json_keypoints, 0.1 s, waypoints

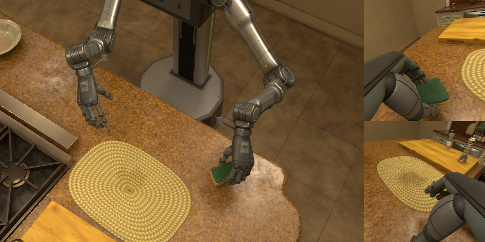R 751 127 120, -15 39 -91, 88 47 6, 114, tips 18 -13 147, 25 124 148, 5 125 149, -15 125 145, -33 123 122. L 717 647 88, 38 -20 -90, -68 -73 -13, 46, tips 19 -20 149, 25 -85 149, 5 -84 149, -15 -80 145, -33 -81 130. Camera 1314 820 1414, -45 -27 -85, -54 84 2
{"right": {"points": [769.2, 80.0, 229.2, 692.5, 95.0, 116.1, 810.5, 158.4, 124.1], "thumb": [17.8, -12.9, 146.9], "index": [25.1, 124.1, 148.4], "middle": [4.7, 124.7, 149.1], "ring": [-14.8, 125.5, 144.8], "little": [-33.4, 123.0, 122.4]}, "left": {"points": [671.9, 670.8, 196.5, 694.9, 623.2, 83.7, 739.7, 671.4, 92.0], "thumb": [19.2, -20.5, 148.8], "index": [25.2, -84.8, 149.3], "middle": [4.6, -84.3, 149.1], "ring": [-15.4, -80.2, 145.5], "little": [-33.2, -80.7, 130.0]}}

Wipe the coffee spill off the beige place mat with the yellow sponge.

{"right": {"points": [767.2, 78.6, 231.0, 689.3, 95.1, 118.9, 807.5, 158.2, 126.4], "thumb": [17.7, -12.6, 147.0], "ring": [-14.7, 124.8, 144.5]}, "left": {"points": [632.1, 722.2, 187.5, 664.3, 683.2, 75.7, 694.9, 723.8, 82.1], "thumb": [18.2, -27.3, 147.5], "index": [25.1, -81.8, 149.4], "middle": [4.8, -83.5, 148.0], "ring": [-15.2, -78.2, 145.0], "little": [-33.1, -80.5, 130.0]}}
